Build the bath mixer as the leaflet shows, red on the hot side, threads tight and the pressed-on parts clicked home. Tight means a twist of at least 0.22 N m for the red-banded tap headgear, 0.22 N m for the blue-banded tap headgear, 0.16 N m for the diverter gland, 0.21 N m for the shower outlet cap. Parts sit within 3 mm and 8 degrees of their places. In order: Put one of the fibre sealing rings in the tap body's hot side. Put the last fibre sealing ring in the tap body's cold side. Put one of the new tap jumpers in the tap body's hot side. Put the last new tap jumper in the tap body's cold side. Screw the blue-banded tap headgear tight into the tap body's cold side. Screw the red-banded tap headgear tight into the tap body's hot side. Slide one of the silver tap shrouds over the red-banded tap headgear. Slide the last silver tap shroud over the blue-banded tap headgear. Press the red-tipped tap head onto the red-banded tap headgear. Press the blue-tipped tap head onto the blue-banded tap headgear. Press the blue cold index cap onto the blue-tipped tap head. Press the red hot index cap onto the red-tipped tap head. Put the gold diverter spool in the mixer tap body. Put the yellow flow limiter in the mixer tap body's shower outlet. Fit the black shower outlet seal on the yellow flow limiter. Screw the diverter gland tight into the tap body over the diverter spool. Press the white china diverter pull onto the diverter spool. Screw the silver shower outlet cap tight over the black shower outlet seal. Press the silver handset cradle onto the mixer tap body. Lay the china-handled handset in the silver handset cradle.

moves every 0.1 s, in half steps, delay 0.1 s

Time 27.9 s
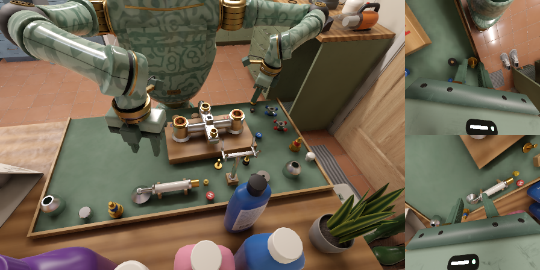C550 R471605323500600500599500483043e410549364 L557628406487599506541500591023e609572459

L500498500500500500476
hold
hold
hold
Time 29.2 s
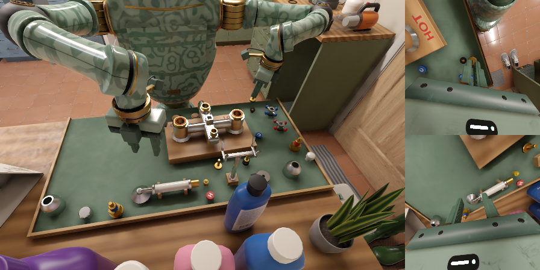C550 R471605323500600500599500483043e410549364 L552617397487599506541500591007e607568443

L456444428
L454446428
L455452426
L455464426
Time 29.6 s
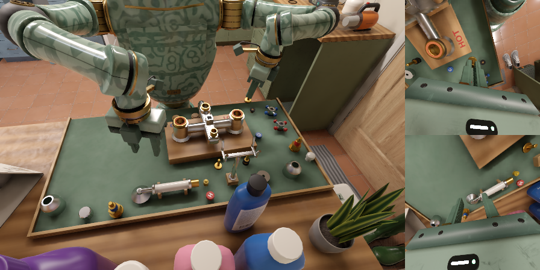C550 R471605323500600500599500483043e410549364 L543605381487599506541499591007e600563424

L458478431
L468490446498500500500
L477498464
L488502484498500500500
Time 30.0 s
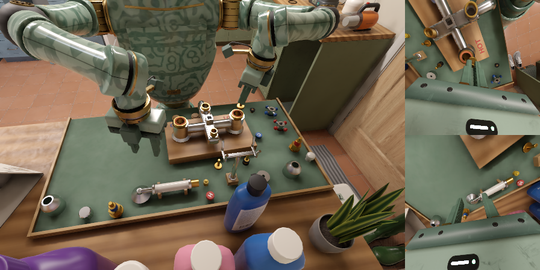C550 R471605323500600500599500483043e410549364 L534600367487599506541500591007e592560412

hold
hold
hold
hold
